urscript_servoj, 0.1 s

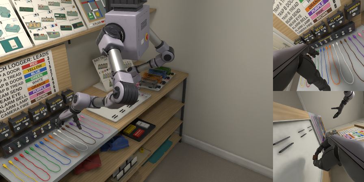R joints -45 14 110 78 -38 -128, 184 -202 56, 55 4 -83, 19 97 18, 4, tips 15 33 124, 22 60 125, 5 43 68, -12 41 60, -27 39 54. L joints -57 48 129 -5 -36 52, 246 377 204, 0 0 -100, -100 0 0, 96, tips 15 12 123, 26 -105 124, 5 -106 125, -16 -106 122, -40 -102 103. Torso joints 793. Base. Camera -462 1365 1060, 26 -83 -49, -96 -29 -2
servoj([-0.7877, 0.2486, 1.9261, 1.3535, -0.6582, -2.2306]) # right
rq_move(245) # right
set_thumb([0.015, 0.033, 0.124]) # right
set_index([0.022, 0.060, 0.125]) # right
set_middle([0.005, 0.043, 0.068]) # right
set_ring([-0.012, 0.041, 0.060]) # right
set_little([-0.027, 0.039, 0.054]) # right
servoj([-0.9930, 0.8458, 2.2470, -0.0862, -0.6325, 0.9143]) # left
rq_move(0) # left
set_thumb([0.015, 0.012, 0.123]) # left
set_index([0.026, -0.105, 0.124]) # left
set_middle([0.005, -0.106, 0.125]) # left
set_ring([-0.016, -0.106, 0.122]) # left
set_little([-0.040, -0.102, 0.103]) # left
set_torso([0.793])
set_base([0.000, 0.000, 0.0000])

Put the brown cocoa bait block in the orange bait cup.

servoj([-0.7881, 0.2498, 1.9262, 1.3545, -0.6575, -2.2305]) # right
rq_move(255) # right
set_thumb([0.016, 0.037, 0.123]) # right
set_index([0.021, 0.056, 0.123]) # right
set_middle([0.005, 0.043, 0.067]) # right
set_ring([-0.011, 0.041, 0.060]) # right
servoj([-0.9916, 0.8426, 2.2478, -0.0836, -0.6337, 0.9091]) # left
set_base([-0.001, 0.000, -0.0236])
